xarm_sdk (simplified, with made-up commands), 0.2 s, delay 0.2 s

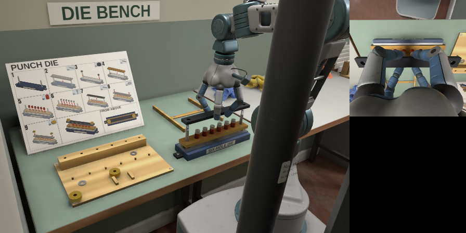R 410 -62 124, 0 0 -100, 59 81 0, 39, tips 0 -29 156, 30 0 157, 0 29 157, -29 0 157. Base. Camera -296 411 514, 81 -37 -44, -40 -92 4
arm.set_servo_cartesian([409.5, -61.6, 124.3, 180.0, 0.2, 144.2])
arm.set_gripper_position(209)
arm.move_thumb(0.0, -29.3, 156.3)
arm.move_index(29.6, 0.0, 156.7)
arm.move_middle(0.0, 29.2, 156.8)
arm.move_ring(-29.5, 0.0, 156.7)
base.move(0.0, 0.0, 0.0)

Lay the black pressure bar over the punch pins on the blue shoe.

arm.set_servo_cartesian([409.0, -61.5, 123.3, 180.1, -0.1, 144.2])
arm.set_gripper_position(131)
arm.move_thumb(0.0, -13.3, 149.6)
arm.move_index(4.7, 0.0, 144.4)
arm.move_middle(0.0, 3.2, 144.2)
arm.move_ring(-4.5, 0.0, 144.3)
